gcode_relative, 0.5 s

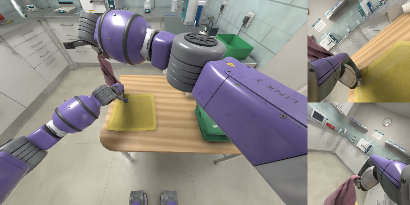R 652 250 1067, 35 14 -93, 86 35 38, 0, tips 16 40 122, 16 58 124, 7 45 63, -10 43 56. L 587 196 829, 21 7 -98, -98 4 -21, 1, tips 15 -35 124, 16 -58 125, 6 -44 75, -10 -40 66. Base. Head 0 52. Camera 160 0 1311, 62 0 -78, 0 -100 0

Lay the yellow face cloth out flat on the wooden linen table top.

T2 G91 G1 X1.3 Y0.5 Z-6.3 A0.0 B0.0 C0.0 S0.9
